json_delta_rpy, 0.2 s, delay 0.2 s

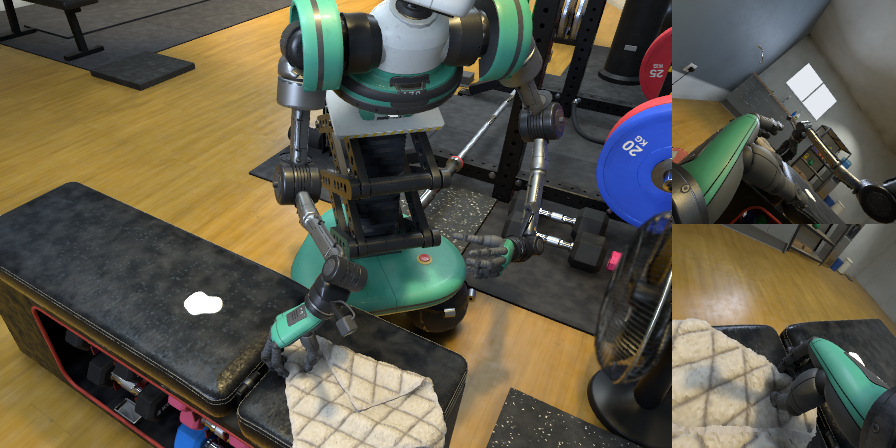R 558 -334 476, 8 2 -100, -3 -100 -2, 33, tips 15 21 125, 21 64 125, 4 74 126, -12 65 122, -27 67 109. L 388 77 568, -21 -96 17, -95 16 -29, 96, tips 15 12 123, 21 -106 124, 4 -106 125, -13 -107 122, -28 -104 102. Camera 1169 -402 1268, -78 19 -59, 23 97 1

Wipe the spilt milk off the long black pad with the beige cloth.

{"right": {"position": {"x": 0.0, "y": -0.1, "z": 0.0}, "grip": 0.17, "thumb": {"thumb_x": 0.1, "thumb_y": 2.0, "thumb_z": 0.4}, "index": {"index_x": 0.0, "index_y": -3.5, "index_z": 0.1}, "middle": {"middle_x": 0.0, "middle_y": -2.2, "middle_z": -0.2}, "ring": {"ring_x": 0.0, "ring_y": -3.0, "ring_z": 0.0}, "little": {"little_x": 0.0, "little_y": -3.2, "little_z": 0.0}}, "left": {"position": {"x": 0.0, "y": -0.1, "z": 0.0}}}
